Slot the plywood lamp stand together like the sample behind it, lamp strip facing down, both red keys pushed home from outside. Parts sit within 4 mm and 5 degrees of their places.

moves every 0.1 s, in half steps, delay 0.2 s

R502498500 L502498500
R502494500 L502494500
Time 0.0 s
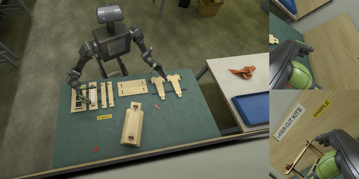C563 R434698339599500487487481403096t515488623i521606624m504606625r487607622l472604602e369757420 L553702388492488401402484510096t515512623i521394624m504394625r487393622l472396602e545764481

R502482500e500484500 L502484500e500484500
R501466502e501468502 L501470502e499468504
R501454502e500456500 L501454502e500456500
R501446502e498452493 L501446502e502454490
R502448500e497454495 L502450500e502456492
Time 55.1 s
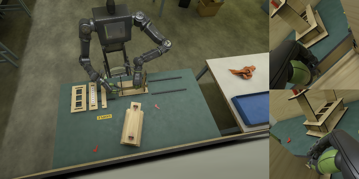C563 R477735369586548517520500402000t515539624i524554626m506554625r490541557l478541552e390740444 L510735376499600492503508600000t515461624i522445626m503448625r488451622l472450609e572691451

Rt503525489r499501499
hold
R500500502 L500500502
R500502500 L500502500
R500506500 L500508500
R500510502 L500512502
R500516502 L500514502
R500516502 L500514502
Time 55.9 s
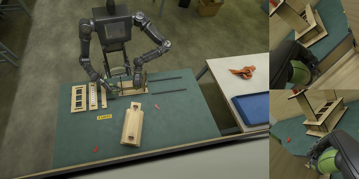C563 R477737369586548517520500402000t515539624i524554626m506554625r489543556l478542551e390740445 L510737376499600492503508600000t515462624i522445626m503448625r488451622l472450609e571692451

R498514501 L500512502t499478491
R500510502 L500510502
hold
hold
hold
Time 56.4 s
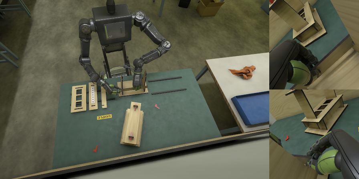C563 R477740369586548517520500402000t516539624i524554626m506554625r489543556l478542551e390740446 L510740376499600492503508600000t515462624i522445626m503448625r488451622l472450609e571694452

hold
R500498502
hold
R501500502 L501500502
R501502502
R500506502 L500502502
R500508502 L500504502
R500506502 L500504502
R500504502 L500504502
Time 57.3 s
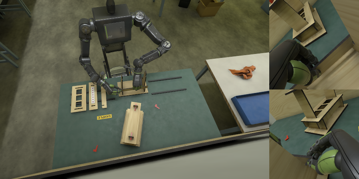C563 R477741369586547517520500402000t516539624i524554626m506554625r489543556l478542551e390740446 L510740376499600492503508600000t515462624i522445626m503448625r488451622l472450609e571694452

R500504502 L500502502
R500504502
hold
hold
hold
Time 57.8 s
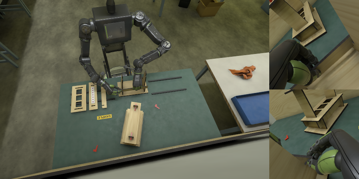C563 R477742369586547517520500402000t516539624i524554626m506554625r489543556l478542551e390740446 L511741376499600492503508600000t515462624i522445626m503448625r488451622l472450609e571694452

R500502502t502525489i497486494m499490495
R500500502 L498498501
R500496502
R500494502
R501492502 L500496502
L500496502500500500500
R500492502 L498494501
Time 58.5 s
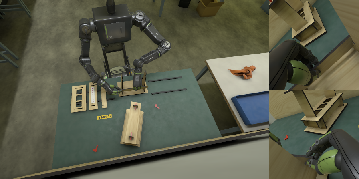C563 R477741369586548517520500402000t516539624i525554626m506554625r489543556l478542551e390740446 L511741376499600493503507600000t515462624i522445625m503448625r488451622l472450609e571694452

hold
R500494502 L498498501
L498502501
R498496501 L497504503
R498496501 L497504503
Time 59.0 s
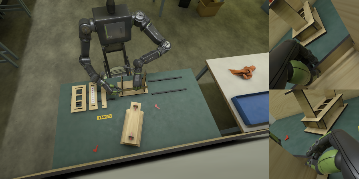C563 R477741369586548517520500402000t516539624i525554625m506554625r489543556l478542551e390740446 L511741376500600493503507600000t515462624i522445625m503448625r488451622l472450609e571694452

L497506503
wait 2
L498504501
L498502501502500500500
L500500502
L500498502
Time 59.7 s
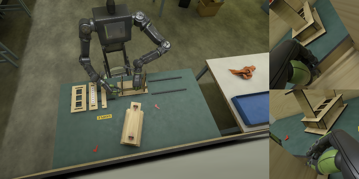C563 R477740369586548517520500402000t516539624i525554625m506554625r489543556l478542551e390740446 L510741376499600492503508600000t515462624i522445625m503448625r488451622l472450609e571694452

R500496502i495486494m500491496
L497496503
R500496502
R498496501 L496498501
L496500501e499494496
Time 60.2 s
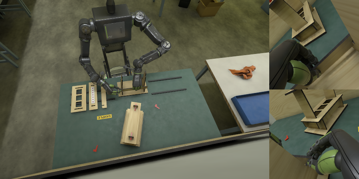C563 R477740369586548517520500402000t515539624i524554626m507554625r489543556l478542551e390740446 L510741376499600493503507600000t515462624i522445625m503448625r488451622l472450609e571694452

L498504501
R500496502 L498504501
L500506502
hold
hold
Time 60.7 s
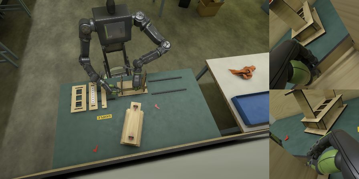C563 R476740369586548517520500402000t515539624i524554626m507554625r489543556l478542551e390740446 L510741376499600493503507600000t515462624i522445625m503448625r488451622l472450609e570694451

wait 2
L497502503
L497500503
R500498502 L498498501
L500496502
R500500502
R501502502
R501504502 L499502504
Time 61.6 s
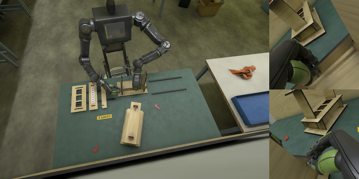C563 R476740369586548517520500402000t515539624i524554626m507554625r489543556l478542551e390740446 L510741376499600493503507600000t515462624i522445625m503448625r488451622l472450609e570693451

R501506502 L500504502
R500506502 L500506502
R500506502 L500508502
L500508502
Lt500477491i498515493r500503498
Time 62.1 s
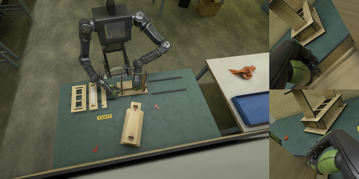C563 R476741369586548517520500402000t515539624i524554626m507554625r489543556l478542551e390740446 L510741376499600493503507600000t515462624i522445625m503448625r488451622l472450609e570694451

hold
R500498502
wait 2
R500502502 L498502501
R498504501 L498504501
R496508501 L496508501
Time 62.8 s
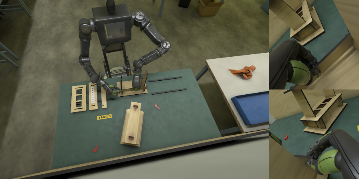C563 R476742369586548517520500402000t516539624i524554626m507554625r489543556l478542551e390740446 L510743376499600493503507600000t515462625i520445625m503448625r487451621l472450609e570695451

R494512500 L496512501
R494512500 L496514501t500477490i500515493r501502499
R496512501 L496514501
R496512501 L496514501
R496512501 L498514501
